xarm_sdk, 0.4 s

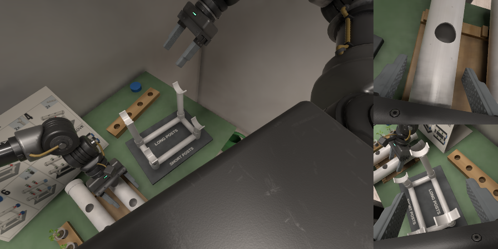R 481 -234 361, 7 73 -68, 99 -11 -1, 78. L 303 87 44, -64 -17 -75, -31 95 4, 74. Base. Head -33 59. Camera 108 -37 664, 44 -28 -85, -54 -84 0
right.set_servo_cartesian([480.6, -234.4, 361.2, -179.3, -47.2, 83.4])
right.set_gripper_position(602)
left.set_servo_cartesian([302.7, 87.0, 43.5, 176.7, -41.2, -159.9])
left.set_gripper_position(571)
base.move(0.0, 0.0, 0.0)
head.move(-32.7, 58.6)

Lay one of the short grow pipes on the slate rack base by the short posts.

left.set_servo_cartesian([302.2, 87.1, 43.4, 176.7, -41.2, -159.8])
left.set_gripper_position(301)
